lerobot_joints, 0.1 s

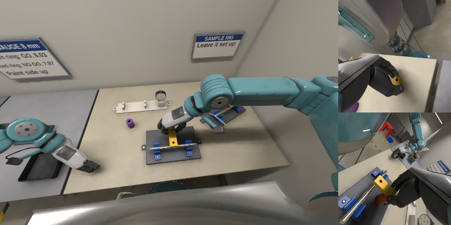R joints 83 43 -86 131 75 -54 -5, 350 -39 910, 8 2 -100, -3 100 2, 23, tips 14 29 124, 20 66 126, 4 67 125. L joints 37 80 -54 120 108 -71 -94, 280 303 818, 0 0 -100, 52 85 0, 33, tips 15 -23 124, 21 -70 125, 5 -71 125. Torso joints 265. Base. Head -6 55. Camera 157 -8 1309, 57 -6 -82, -10 -99 0
{"right_j1.pos": 83.1, "right_j2.pos": 42.7, "right_j3.pos": -85.8, "right_j4.pos": 130.6, "right_j5.pos": 75.2, "right_j6.pos": -54.2, "right_j7.pos": -5.4, "right_grip.pos": 24, "right_thumb_x.pos": 14.5, "right_thumb_y.pos": 28.8, "right_thumb_z.pos": 124.3, "right_index_x.pos": 20.4, "right_index_y.pos": 66.4, "right_index_z.pos": 125.5, "right_middle_x.pos": 3.9, "right_middle_y.pos": 66.6, "right_middle_z.pos": 124.9, "left_j1.pos": 37.1, "left_j2.pos": 80.0, "left_j3.pos": -53.9, "left_j4.pos": 120.0, "left_j5.pos": 107.8, "left_j6.pos": -71.1, "left_j7.pos": -94.0, "left_grip.pos": 34, "left_thumb_x.pos": 14.9, "left_thumb_y.pos": -23.1, "left_thumb_z.pos": 124.2, "left_index_x.pos": 21.1, "left_index_y.pos": -70.2, "left_index_z.pos": 125.4, "left_middle_x.pos": 4.6, "left_middle_y.pos": -71.1, "left_middle_z.pos": 124.9, "t1.pos": 265.3, "forward.pos": 0.0, "left.pos": 0.0, "turn_left.pos": 0.0, "pan.pos": -6.0, "tilt.pos": 54.7}

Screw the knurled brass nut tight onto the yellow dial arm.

{"right_j1.pos": 82.4, "right_j2.pos": 42.7, "right_j3.pos": -86.1, "right_j4.pos": 130.4, "right_j5.pos": 74.4, "right_j6.pos": -53.8, "right_j7.pos": -5.6, "right_grip.pos": 8, "right_thumb_x.pos": 15.4, "right_thumb_y.pos": 46.8, "right_thumb_z.pos": 118.5, "right_index_x.pos": 20.1, "right_index_y.pos": 54.8, "right_index_z.pos": 122.4, "right_middle_x.pos": 4.2, "right_middle_y.pos": 59.9, "right_middle_z.pos": 122.5, "left_j1.pos": 37.0, "left_j2.pos": 79.9, "left_j3.pos": -54.0, "left_j4.pos": 119.8, "left_j5.pos": 107.6, "left_j6.pos": -70.9, "left_j7.pos": -94.1, "left_grip.pos": 26, "left_thumb_x.pos": 14.9, "left_thumb_y.pos": -25.7, "left_thumb_z.pos": 124.2, "left_index_x.pos": 21.1, "left_index_y.pos": -65.2, "left_index_z.pos": 125.5, "left_middle_x.pos": 4.6, "left_middle_y.pos": -67.1, "left_middle_z.pos": 124.9, "t1.pos": 265.3, "forward.pos": -0.1, "left.pos": 0.3, "turn_left.pos": 0.0, "pan.pos": -6.0, "tilt.pos": 54.7}
